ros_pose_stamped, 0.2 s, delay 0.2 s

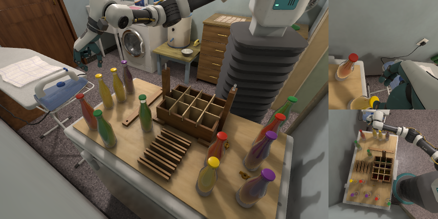R 398 -755 1104, -3 0 -100, 50 -86 -1, 39, tips 14 20 125, 24 74 125, 6 74 125, -10 41 66, -21 39 60. Base. Camera 922 -351 1425, -70 -15 -70, -18 98 -3
pose: {position: {x: 0.3979, y: -0.7553, z: 1.1040}, orientation: {x: -0.966, y: -0.260, z: 0.013, w: 0.004}}
gripper: {position: 0.0387}
thumb: {thumb_x: 0.0144, thumb_y: 0.0202, thumb_z: 0.1245}
index: {index_x: 0.0237, index_y: 0.0737, index_z: 0.1252}
middle: {middle_x: 0.0065, middle_y: 0.0741, middle_z: 0.1251}
ring: {ring_x: -0.0096, ring_y: 0.0405, ring_z: 0.0657}
little: {little_x: -0.0211, little_y: 0.0389, little_z: 0.0597}
base: {forward: 0.0000, left: 0.0000, turn_left: 0.000}

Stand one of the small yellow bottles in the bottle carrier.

pose: {position: {x: 0.3778, y: -0.7596, z: 1.0795}, orientation: {x: -0.990, y: -0.144, z: 0.002, w: 0.001}}
gripper: {position: 0.0382}
thumb: {thumb_x: 0.0146, thumb_y: 0.0203, thumb_z: 0.1245}
index: {index_x: 0.0237, index_y: 0.0738, index_z: 0.1251}
little: {little_x: -0.0208, little_y: 0.0388, little_z: 0.0597}
